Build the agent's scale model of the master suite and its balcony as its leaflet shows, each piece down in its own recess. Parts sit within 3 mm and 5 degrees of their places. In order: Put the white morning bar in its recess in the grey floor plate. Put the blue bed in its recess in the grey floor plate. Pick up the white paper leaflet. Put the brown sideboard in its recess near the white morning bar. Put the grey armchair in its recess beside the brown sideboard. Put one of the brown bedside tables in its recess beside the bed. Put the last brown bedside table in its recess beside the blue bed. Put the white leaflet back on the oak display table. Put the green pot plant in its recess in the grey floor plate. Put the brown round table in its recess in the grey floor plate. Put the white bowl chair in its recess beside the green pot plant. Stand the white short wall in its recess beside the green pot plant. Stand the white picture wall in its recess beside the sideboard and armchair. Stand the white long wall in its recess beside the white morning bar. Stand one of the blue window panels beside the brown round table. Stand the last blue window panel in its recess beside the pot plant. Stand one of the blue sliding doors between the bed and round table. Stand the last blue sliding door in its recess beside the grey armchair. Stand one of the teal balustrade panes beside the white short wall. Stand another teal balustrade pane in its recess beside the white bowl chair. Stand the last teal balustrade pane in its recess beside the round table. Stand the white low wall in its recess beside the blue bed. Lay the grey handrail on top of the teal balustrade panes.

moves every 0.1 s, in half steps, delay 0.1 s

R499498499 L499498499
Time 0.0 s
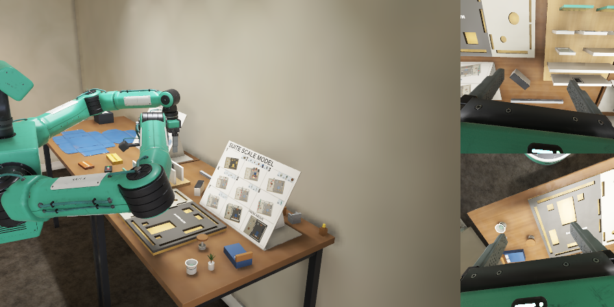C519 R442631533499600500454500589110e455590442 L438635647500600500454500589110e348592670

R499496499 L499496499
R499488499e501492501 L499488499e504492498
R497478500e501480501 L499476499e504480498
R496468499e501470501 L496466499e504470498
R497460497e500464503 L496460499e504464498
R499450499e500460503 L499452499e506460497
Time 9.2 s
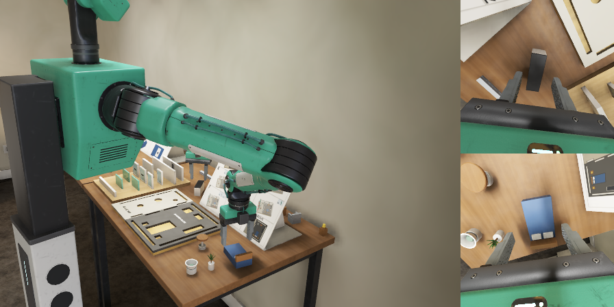C519 R510672524499600500591501542082e532573444 L469672650500600500401500515051e385580671

R497498500
R496496502 L497496500
L496496499
hold
hold
hold
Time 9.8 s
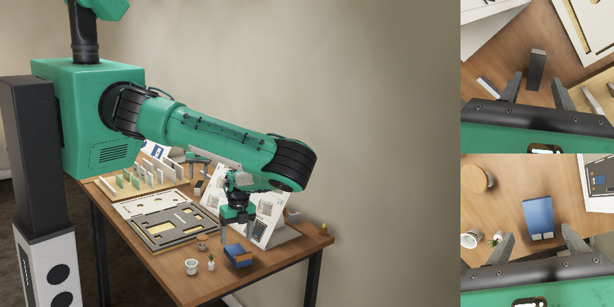C519 R510672524499600500591501542082e532574444 L469672650500600500401500515051e385580671

L503518503
L506536505
L503540503
L500536500501500499490
L499528499
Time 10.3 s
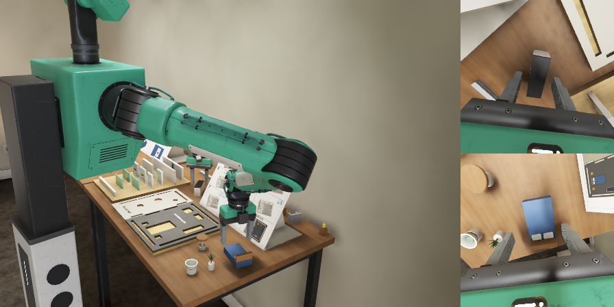C519 R510672524499600500591501542082e532574444 L470680650500600500401500515043e387585669

L497518500e511508494
L497510500
hold
hold
L497498500500500500460
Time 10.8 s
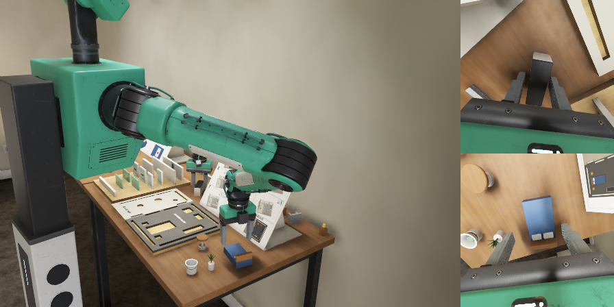C519 R510672524499600500591501542082e532573444 L470683650500600501401500515041e388586668

L497498500500500500460
L497498500500500500467
hold
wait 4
L499486499
L499468499500502500500
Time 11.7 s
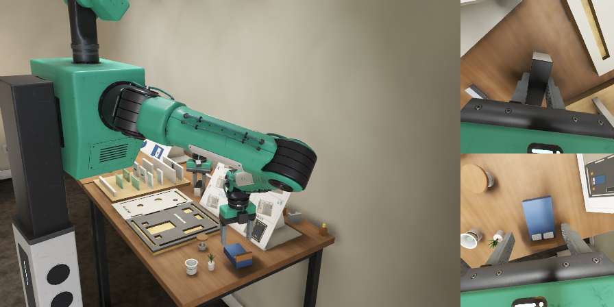C519 R510672524499600500591501542082e532573444 L470682650500600501401500515027e388585668

L497436494501510501500
L497410486503518503500e502450513
L497406462503522506500e514446508
L496418439505522507500
L495444417506522505500
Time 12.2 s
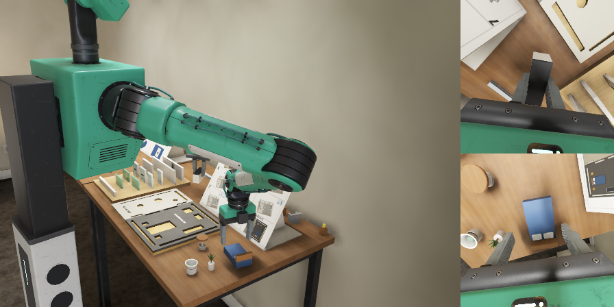C519 R509672524499600500591501542082e532574444 L470661643497600504405496530027e388574671

L497470400506522505500
L497490394506522505500
L497500394504522504500e563504471
L497506394504522504500e568506465
L497506394506522503500e569508460
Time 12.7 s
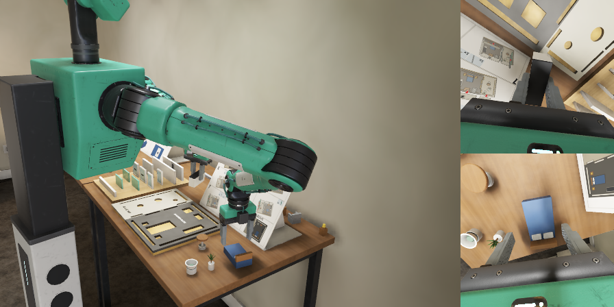C519 R510672524499600500591501542082e532573444 L470659614494599510414490550027e404573664

Re503498508 L496506393506522503500
L496504395506522503500
L499504395506522503500
L499504395506522503500
L497508394506522503500
